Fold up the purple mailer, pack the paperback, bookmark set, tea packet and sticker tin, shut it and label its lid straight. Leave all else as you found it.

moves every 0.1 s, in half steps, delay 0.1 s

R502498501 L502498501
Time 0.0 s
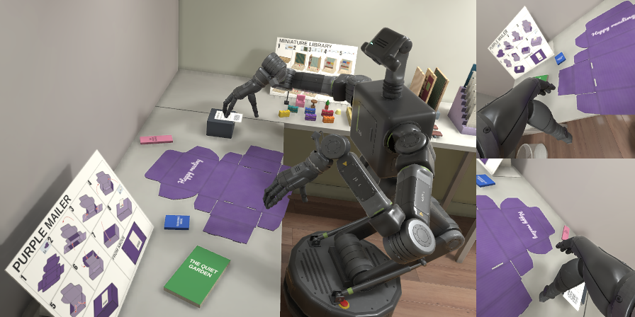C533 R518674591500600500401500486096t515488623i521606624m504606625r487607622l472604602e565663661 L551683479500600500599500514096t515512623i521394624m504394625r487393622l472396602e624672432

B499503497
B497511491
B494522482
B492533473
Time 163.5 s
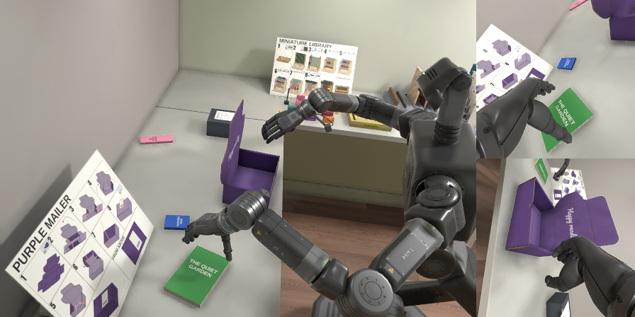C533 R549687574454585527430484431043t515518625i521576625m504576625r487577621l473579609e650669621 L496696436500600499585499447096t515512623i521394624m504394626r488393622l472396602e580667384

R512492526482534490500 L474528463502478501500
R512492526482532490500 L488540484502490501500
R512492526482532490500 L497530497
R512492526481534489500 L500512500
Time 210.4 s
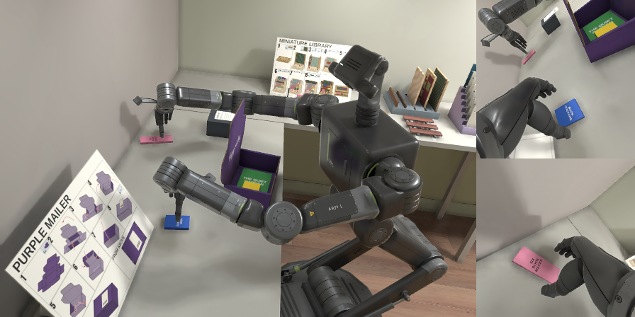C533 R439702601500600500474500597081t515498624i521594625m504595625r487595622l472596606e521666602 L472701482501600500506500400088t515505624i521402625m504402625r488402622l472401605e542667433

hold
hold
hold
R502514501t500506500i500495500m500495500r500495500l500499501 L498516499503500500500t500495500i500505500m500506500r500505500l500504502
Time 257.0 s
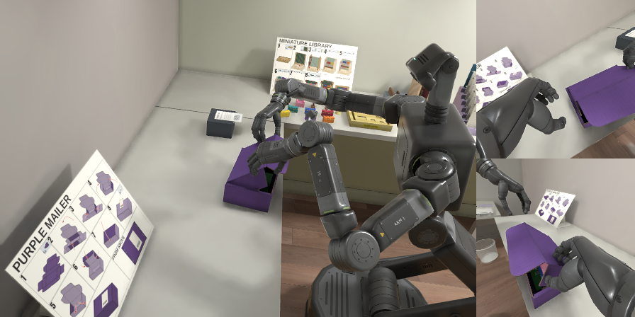C533 R544680559510582443416476451043t515518625i520576626m504576625r488576622l472578610e623672636 L536667494500596526598506479042t515482624i521425625m504424625r487424622l472422609e585672420

Rm500496499 L506498553494504500500
L507500583490506499500
L508502597487506502500
L510502607485512502500
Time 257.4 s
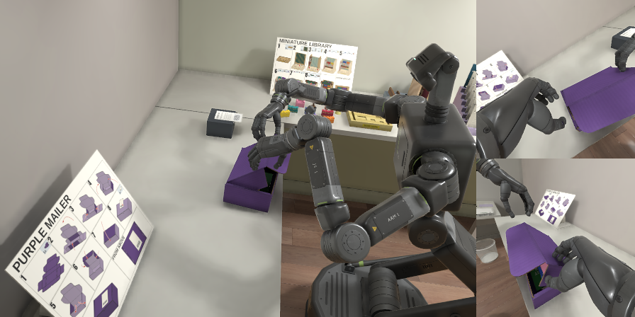C533 R544680559510582443416476451043t515518625i521576626m504576625r488576622l472578610e623672636 L537668506501598522597504476042t515482624i521425625m504424625r487424622l472422609e577671433

L511502606485518502500
L515502604485522502500
Rm500495500 L523502598486518504500e476474582
L537496585486500504500e478454574
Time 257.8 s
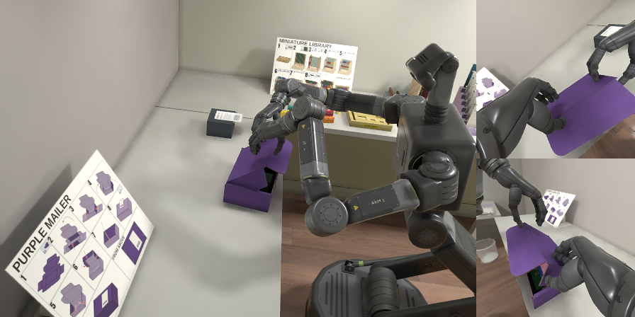C533 R544680559510582443416476451043t515518625i521576626m504576625r488576622l472578610e623672636 L539669527502599510593502463042t515482624i521425625m504424625r487424622l472422609e570666452

Rm500495499 L547492571487482502500e482438566
L545496552490476502500e488440556
L535506536492480501500e494452540
L518524519e498472514
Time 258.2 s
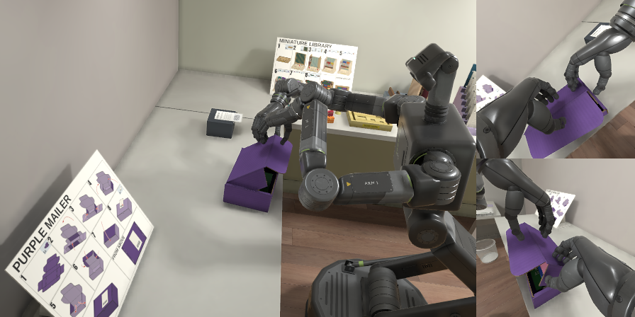C533 R544680559510582443416476451043t515518625i521576626m504576625r488576622l472578610e623672636 L547669541500600502596501473042t515482624i521425625m504424625r487424622l473422609e568655463

R502500501501500498500 L503534508499496502500e498484493
R495494517 L496526499504500511500e500488479
R487488533506500500500m501494499 L498508499507500519500e502492480
R470496535516498500500m501497499 L501498498505500515500
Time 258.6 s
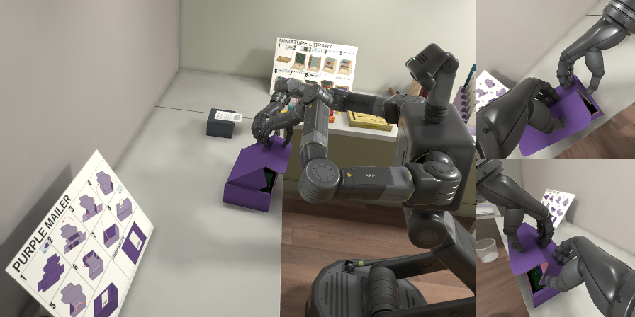C533 R543680561511582444416477451041t515518625i521576626m504573625r488576622l472578610e623671637 L547674543495600501597505476043t515482624i521425625m504424625r487424622l472422609e568652460

R452512524527494500500m500503501 L501498498502500507500
R440526517535492499500
R435528517538492499500m499504501
R436528516538492499500m500502500
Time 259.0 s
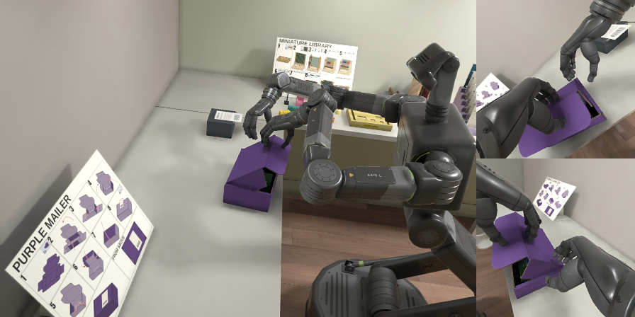C533 R533683568513591461418488444042t515518625i521576626m504574625r488576622l472578610e613665629 L547674543490599503597510476043t515483624i521425625m504424625r487424622l472422609e568652460

R437530514537492500500
R447534506533494502500
R459540498528496501500
R478548483e478498465 Lt499500500
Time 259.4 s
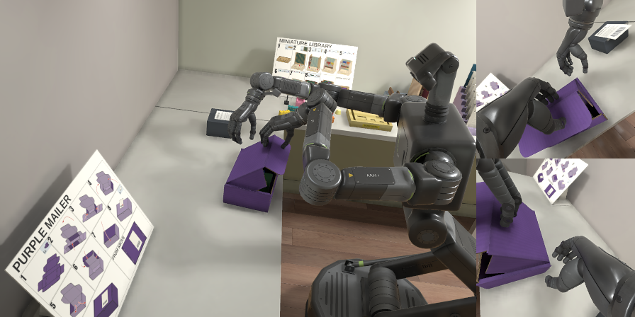C533 R521691571515598485421502438043t515518625i521576626m504576625r488576622l472578610e603659617 L547674543490599503597510476043t515482624i521425625m504424625r487424622l472422609e568652460

R497550470 Lt499500501
R509538471502500501500
R515522476
R513508488
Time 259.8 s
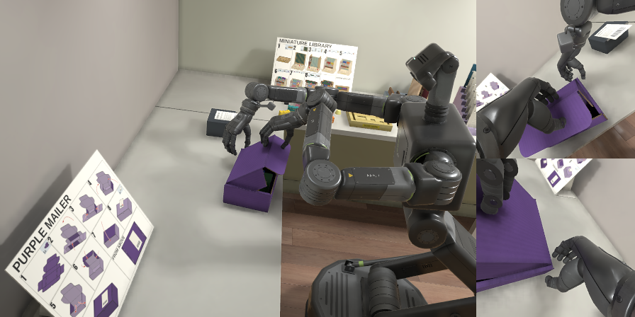C533 R520700566515598490422506438043t515518625i521576626m504576625r488576622l472578610e602662615 L547674543490599503597510476043t515482625i521425625m504424625r487424622l472422609e568652460

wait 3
Lt499500499
Ri499499500
L500500497
hold
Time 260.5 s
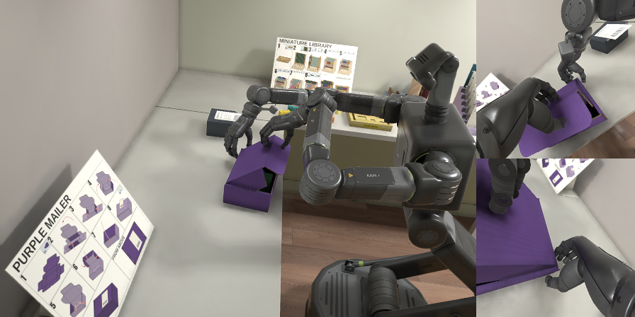C533 R521701565515598490422505438043t515518625i521576626m504576625r488576622l472578610e603662616 L547674543490599503597510476043t514482624i521425625m504424625r487424622l473422609e568652460

hold
Lt500499500
Ri501500500
Lt501499500
L501502498501500508500
L501506498506500521500
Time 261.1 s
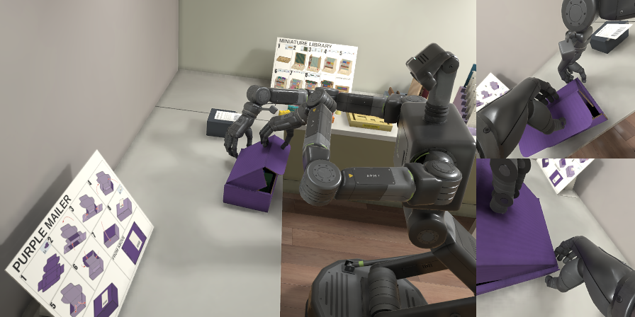C533 R521701565515598490422505438043t515518625i521576626m504576625r488576622l472578610e603662616 L547674543488599503596512476043t515483624i521425625m504424625r487424622l472422609e568652460

L501514498508500531500
L496518499509500532500
R504498498 L490522502506500524500
Ri500499499 L482524505502500510500
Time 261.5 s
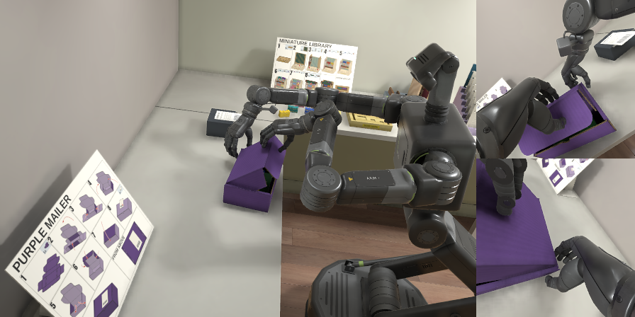C533 R521700565515598490422505438043t515518625i521576626m504576625r488576622l472578610e603662616 L545677543469595508592532477043t515482624i521425625m504424625r487424622l472422609e568655457

R504498498 L482528505
R504498498 L489532501502500504500
R504498498i500499500 L498534499504500514500e502518491
R505498497 L508534497506500524500
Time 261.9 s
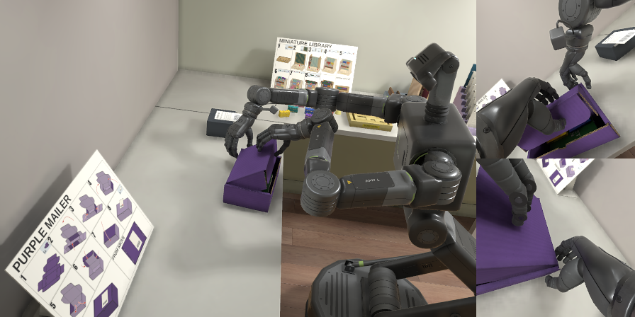C533 R522701565515598490422505438043t515518625i521577625m504576625r488576622l472578610e603663616 L543683544465593509590536477045t515484624i521425625m504424625r487424622l472422609e569659456

Ri500498500 L511526496506500521500t501496500
L508516497504500511500i500501500r500504500l500504500
Lt501492499i500504500m500502500r500505500l500505500
Ri501497500
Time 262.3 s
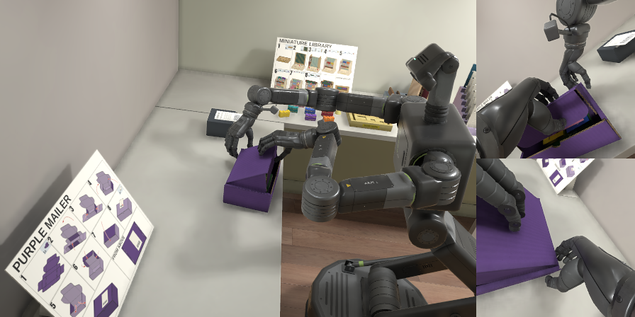C533 R522701565515598490421505438043t515518625i520577625m504576625r488576622l472578610e603663616 L544686543456589512586546478045t515484624i521424625m504424625r487426622l473425609e569661455

Lr500501499
Ri501497500 Lr501502499
Ri501496500
L501504498500500503500t500495500i500502500r500501500
L508512497502498513500t500496500
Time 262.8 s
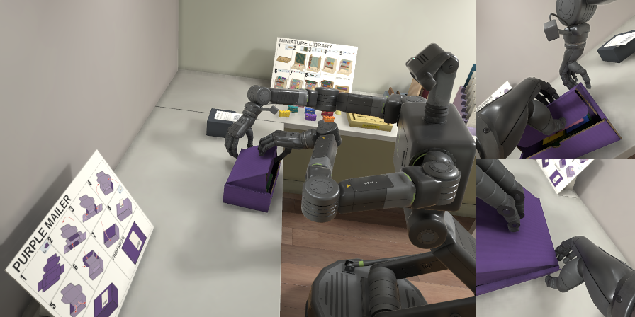C533 R522701565515598490421505438043t515518625i521576625m504576625r488576622l472578610e603663616 L544686543455589512586546478043t515483624i521425625m504424625r488427621l473427609e569662455

L514520496506498521500i500501500m500501500r499500500
L518524495506500524500t500498500
L517518496504500520500i500501500m500501500
R501498498 L511508496498500496500t500499500r501500500
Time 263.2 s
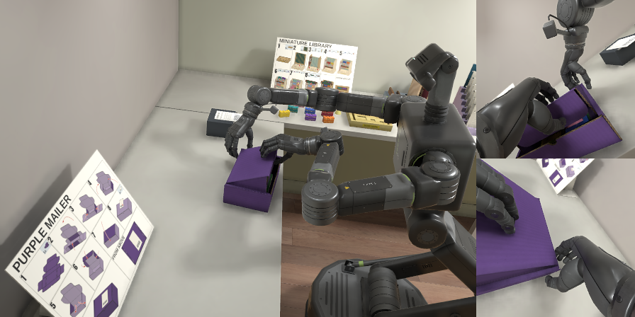C533 R522701565515598490421505438043t515518625i521576625m504576625r488576622l472578610e603663616 L546689543443581514579558480044t515483624i521424625m504423625r487426622l473427609e570666455

R500498500 L504498498494500473500t500498500i500503500e497484500
R497498500 L500492500490500462500m500503499
R497498500 L500492503489500461500t500492499i500505499m500504499
R494498500 L500494503489500461500t501491499
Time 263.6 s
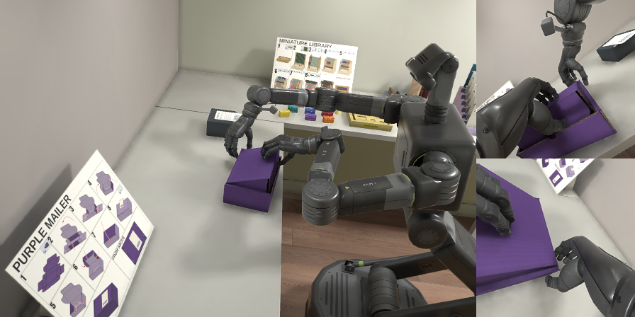C533 R521701565515598490422505438042t515518625i521574625m504576625r488576622l472578610e602663615 L547689542458590511587544478048t515486625i521423626m504422626r488425622l473427609e569663456

L500494503490500460500r500501500
Ri500501500 L502496501490500460500
R500496500i500502500 L502498501490500460500r500501500
L504504501490500460500e497488516
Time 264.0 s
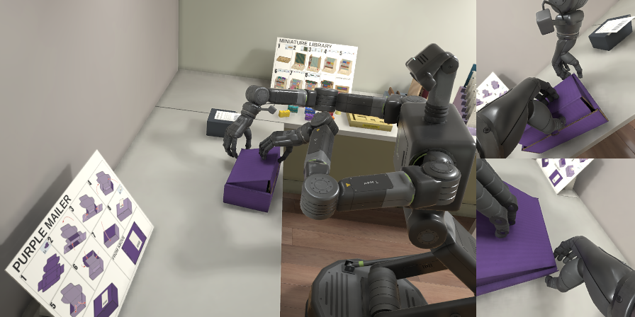C533 R520701565515598490422506438042t515518625i522574625m504576625r488576622l472578610e602662615 L547688543483599504596517477042t515480624i521424625m504421625r488426622l473427609e568660458

Ri499502500 L504506501490500462500t500498500l500502500
R503498500 L506512500492502467500t500499500i500502500
L507520498493502472500t500501500
L508532497495500482500t499504500i500498500m500501500r500497500l500494500
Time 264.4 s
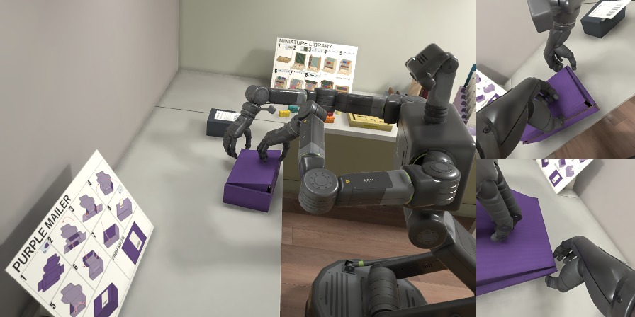C533 R520701565515598490422505438043t515518625i521576625m504576625r488576622l472578610e602663615 L548689543508600499597492476038t516478624i521426625m504423625r488427622l473428609e568659460

L508534497
L507524498i500499501
Li500500501
hold
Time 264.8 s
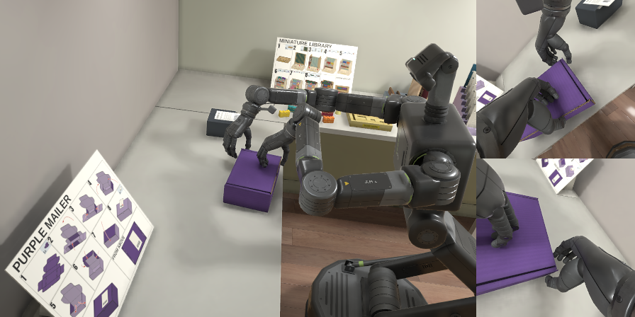C533 R520701565515598490422505438043t515518625i521576625m504576625r488576622l472578610e602663615 L549694542512599497596487476043t515482624i521423625m504424625r488424622l473422609e568661460

hold
R501484517t500504500i500496500m500496500r500496500l500497500 L501480498i500501500
R501468533t500505500i500495500m500495500r500495500l500492500 L501458496498502499500
R504442541t500505500m500495500r500495500l500495500 L491448486500510500500i500501500
